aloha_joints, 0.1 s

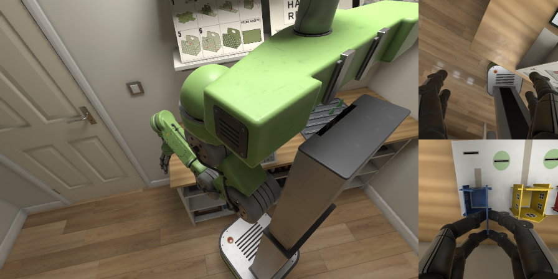R joints 11 30 6 61 137 121 61, 587 -298 116, -2 -1 -100, 39 92 -2, 0, tips 19 -7 146, 18 6 146, -18 5 146, -18 -6 146. L joints 4 -43 84 69 55 -142 142, 404 219 219, 0 0 -100, 0 -100 0, 126, tips 18 74 147, 18 -74 147, -18 -74 147, -18 74 147. Torso joints 841. Base. Camera -165 368 932, 59 -36 -73, -60 -79 -10
[0.068, -0.745, 1.462, 1.202, 0.968, -2.479, 2.471, 1.00, 0.018, 0.074, 0.147, 0.018, -0.074, 0.147, -0.018, -0.074, 0.147, -0.018, 0.074, 0.147, 0.188, 0.516, 0.113, 1.068, 2.397, 2.119, 1.058, 0.00, 0.019, -0.007, 0.146, 0.018, 0.006, 0.146, -0.018, 0.005, 0.146, -0.018, -0.006, 0.146, 0.841, 0.000, 0.000, 0.000]

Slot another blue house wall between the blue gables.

[0.068, -0.745, 1.463, 1.203, 0.968, -2.479, 2.471, 1.00, 0.018, 0.074, 0.147, 0.018, -0.074, 0.147, -0.018, -0.074, 0.147, -0.018, 0.074, 0.147, 0.185, 0.526, 0.091, 1.049, 2.421, 2.070, 1.089, 0.00, 0.019, 0.006, 0.139, 0.018, -0.013, 0.137, -0.018, -0.014, 0.136, -0.018, 0.012, 0.136, 0.841, 0.000, 0.000, 0.000]
